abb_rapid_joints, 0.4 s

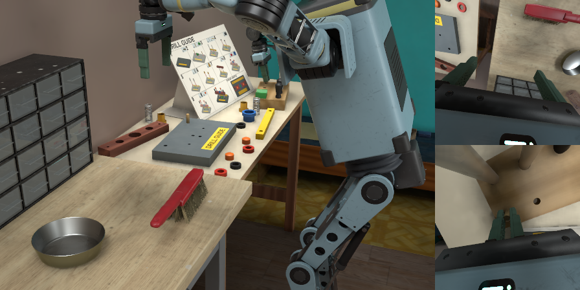R joints 95 68 -96 56 93 -85 -11, 420 -640 68, -25 0 -97, 2 100 0, 11. L joints 8 122 23 101 122 -91 22, 408 438 404, 0 0 -100, 0 100 0, 110. Torso joints 455. Base. Camera -208 1658 786, 32 -86 -40, -94 -35 0
T_ROB_R: MoveAbsJ [95.5,67.7,-95.7,56.1,93.5,-84.7,-10.8], vmax, fine, tool0;
T_ROB_R: g_MoveTo 10.9;
T_ROB_L: MoveAbsJ [8.4,122.1,23.0,101.2,122.4,-91.4,21.8], vmax, fine, tool0;
T_ROB_L: g_MoveTo 110.0;
Set_torso [454.7];
Set_base [0.0,0.0,0.0];

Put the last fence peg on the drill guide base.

T_ROB_R: MoveAbsJ [97.9,69.4,-94.8,59.6,92.0,-87.5,-10.3], vmax, fine, tool0;
T_ROB_R: g_MoveTo 8.2;
T_ROB_L: MoveAbsJ [8.5,122.1,22.9,101.3,122.4,-91.4,21.7], vmax, fine, tool0;
